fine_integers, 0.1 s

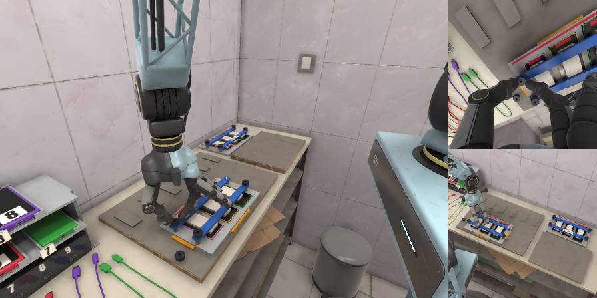R 566 70 76, 0 0 -100, -69 -72 0, 12, tips 0 -19 177, 30 123 159, 0 16 178, -30 124 157. Camera 309 418 447, 33 -84 -43, -93 -37 1
56623,6970,7567,29140,-11695,32,1220,0,-1948,17651,3034,12266,15888,0,1602,17827,-3034,12443,15729

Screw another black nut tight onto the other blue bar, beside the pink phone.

56658,6857,7553,30983,-5109,36,1394,0,-2050,17684,3034,12467,15731,0,1604,17775,-3034,12477,15703
